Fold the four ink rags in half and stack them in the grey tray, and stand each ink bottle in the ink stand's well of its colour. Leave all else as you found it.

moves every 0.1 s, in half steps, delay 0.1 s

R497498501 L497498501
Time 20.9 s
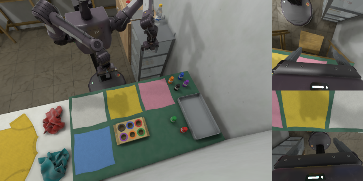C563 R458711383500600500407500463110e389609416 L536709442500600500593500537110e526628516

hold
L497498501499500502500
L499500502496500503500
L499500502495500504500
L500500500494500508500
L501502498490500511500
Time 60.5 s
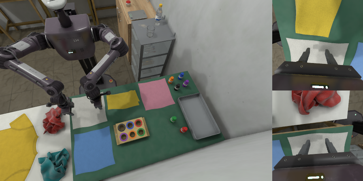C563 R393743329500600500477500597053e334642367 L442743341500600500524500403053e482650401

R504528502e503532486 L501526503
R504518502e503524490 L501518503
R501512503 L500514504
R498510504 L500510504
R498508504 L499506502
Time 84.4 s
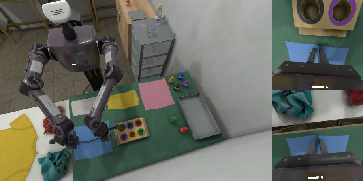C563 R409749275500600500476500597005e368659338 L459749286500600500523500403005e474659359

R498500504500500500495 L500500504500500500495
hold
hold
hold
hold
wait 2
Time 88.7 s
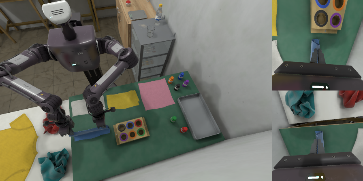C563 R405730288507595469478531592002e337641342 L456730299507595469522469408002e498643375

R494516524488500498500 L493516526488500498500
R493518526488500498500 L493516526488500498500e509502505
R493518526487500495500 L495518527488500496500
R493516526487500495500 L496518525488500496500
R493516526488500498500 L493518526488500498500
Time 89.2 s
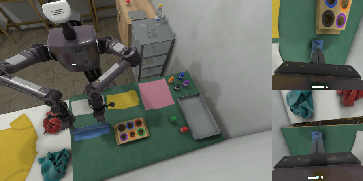C563 R404735294511590458479543588002e331642343 L454735306510590458521457412002e501643377

R493518526488500498500 L493516526488500498500
R494518524488500496500 L496516525488500496500
R494516524488500496500 L494518524488500496500
R493518526489500499500 L493518526488500496500
R493518526488500498500 L493516526488500496500
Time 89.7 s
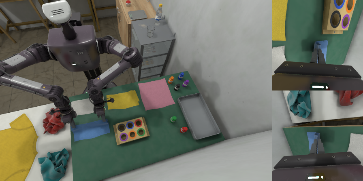C563 R402740300513584448480554582002e329644343 L452740312512585448520447418002e502645376

R493516526488500498500 L496516525488500498500
R493516526488500496500 L496518525488500498500e489506490
R494516524488500496500 L494516524488500496500
R494514520489500499500 L494512520490500497500
R497510514494500499500 L496508516492500498500
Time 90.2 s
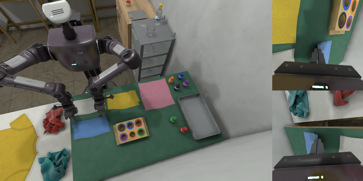C563 R401745307515578439482563576002e330647341 L451745318514578439518438424002e500647374

R498504508
hold
L499500502
hold
hold
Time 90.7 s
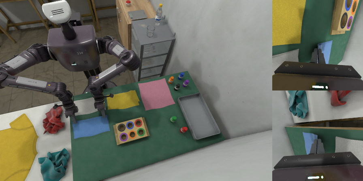C563 R400746308515577438482564575002e330647341 L451746319515577437518436426002e499648373

hold
hold
R502496501 L500496500
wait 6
R500496500498500499526 L500496500500500500526
R500494496 L501494498
R500494496 L500494496
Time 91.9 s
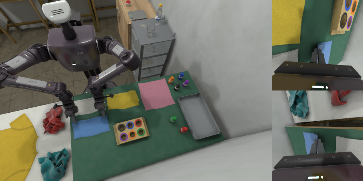C563 R401745307515577437482564574002e330647341 L451745319515577438518436425002e500647374

R502492496 L500494496
R501490498 L501490498
R499488502 L501488503
R498484512 L497484514
R494480524 L494480524
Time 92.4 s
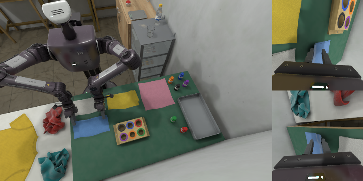C563 R401743307515576437482565574028e329646342 L451743318515577437518436425028e500646375

R493480530 L494478529
R494478529 L492478528
R494470524 L494472524
R497462519 L497462519
R499450511 L496450512e500470521
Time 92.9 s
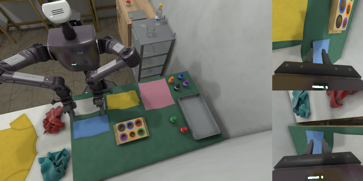C563 R399736313516576437482565574028e327641345 L449736325515577437518436426028e500641377

R500446504 L499444506
R498464504 L499462502
R499488502
hold
hold
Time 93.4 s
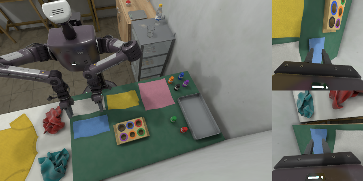C563 R399727314516576437482565574028e325638348 L449727326515577437518436425028e501637381

hold
hold
R500496504 L497498505
hold
hold
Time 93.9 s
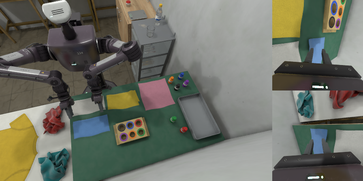C563 R399727314516576437482565574028e325638348 L449727326515577437518436425028e501637381

hold
B496502503
B485506511
R501498507 B470512521
R504494514499500502500 B459516529
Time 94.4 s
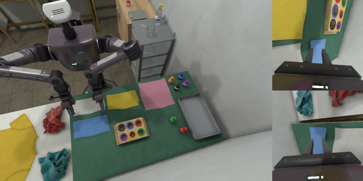C563 R404728319518577439480564574028e329638352 L453728333517577439520436426028e504637391

B455518532
B458517529
B468513522
B484507512
B497505506
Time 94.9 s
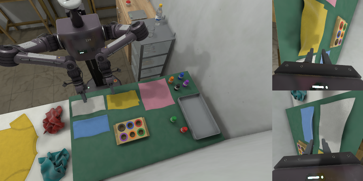C563 R419727344523576439472565571028e341638366 L467727362522576439527435429028e511637421

B501513509
R501500498 B500526518
B497539527
B495549535
B494556539
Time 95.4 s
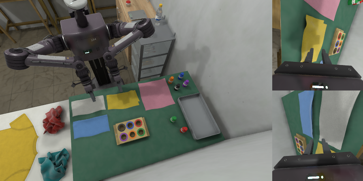C563 R443727350528577442467564569028e365637367 L490728371527577442533436431028e530637436

B494557540
B495554538
B496548535
B496541529
B497530522
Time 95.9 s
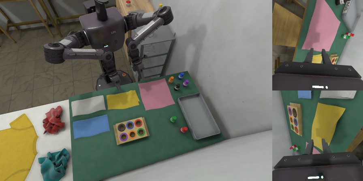C563 R485727369535577446458564564028e404638375 L528728397535577446542436436028e557637466

B499517513
hold
hold
hold
hold
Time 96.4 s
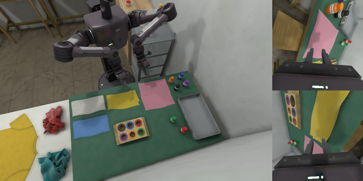C563 R489728371537577447457564563028e409638377 L532728400536577447543436437028e561637470

hold
hold
hold
L497498501
hold
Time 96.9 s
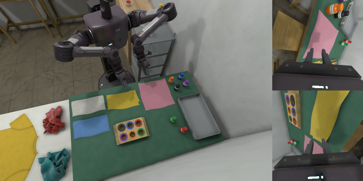C563 R491727372536577447456564563028e410638377 L533728401536577447544436437028e561637471

hold
R511502501505504503500 L513502493505504503500
R524506497512508507506 L528508485512508507506
R539512494520510508500 L546514477520510508500
R548516491526514511510 L558516467526514511510
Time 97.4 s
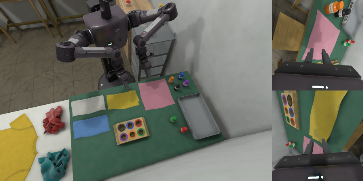C563 R495729371531583453457556571028e414639376 L539729398531583453543444429028e566640476

R550516490527516512500 L560516464527516512500
R550514490527514512514 L559514465527516512514e504512493
R550514490527514512500 L559512465527516512500e494508477
R548514491526516511504 L557512464526516511504e486510461
R549514492526516511500 L559516465527514512500e479512446
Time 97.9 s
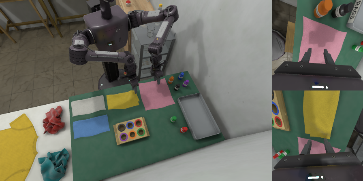C563 R510734368514595473464530588046e431643377 L556734387514595473536470412046e567644473

R550514490527514512504 L561514466527514512504
R549514489527514512500 L561512466526516511500
R546512490525516509500 L557510469524514510500
R538508493520514508500e573524538 L545506474520512508500
R527504496515508506500e563514540 L531502480515508506500
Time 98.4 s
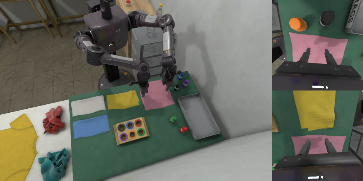C563 R523738365501600497475503597050e451651384 L572738378501600497525497403050e555649453

R514498499508504502500e538508527 L515498490508504502500
R502498501 L504496497
hold
hold
hold
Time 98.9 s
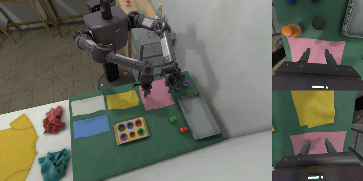C563 R526738365500600500477500597050e455651387 L574738376500600500523500403050e551652448

hold
L498500504
R496500500
L495500504
hold
hold
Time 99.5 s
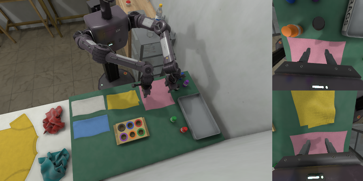C563 R526738365500600500477500597050e455651387 L574738376500600500523500403050e551652448

R496506503 L500508504
R496518503 L501518507
R497530505 L503528508
R497534505 L503534508
R498530504 L501530507e506530497
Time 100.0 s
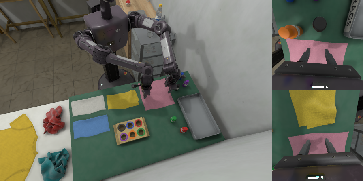C563 R526743365500600500477500597050e455654386 L575743377500600500523500403050e553655448

R496524503 L499522506
R496516503 L499516506
R496512503 L496512503
R496508503 L496508503
R497506501 L496504503
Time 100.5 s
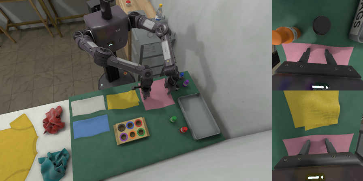C563 R526749365500600500477500597050e456657386 L576749378500600500523500403050e554658448

L496504503
hold
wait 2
R497502501500500500495 L496504503500500500496
hold
L496504503500500500496
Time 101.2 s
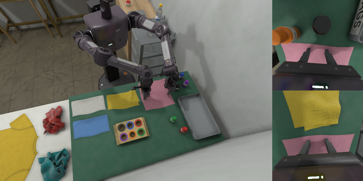C563 R526749365500600500477500597050e456657386 L576749378500600500523500403050e554658448

hold
hold
L496504503500500500497
R497502501500500500494 L496504503500500500493
hold
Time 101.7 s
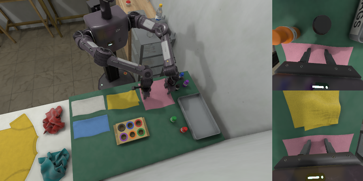C563 R526749365500600500477500597040e456657386 L576749378501600500524500403047e554658448

hold
hold
R496502503500500500493 L498504504499502502493
hold
L498504504500500500500
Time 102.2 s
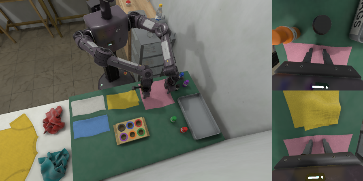C563 R526749365500600500477500597033e456657386 L576749378500600499523499403034e554658449

R496502500500500500494 L498504504500500500494
hold
L497504501
R497502501500500500494 L497504501500500500493
hold
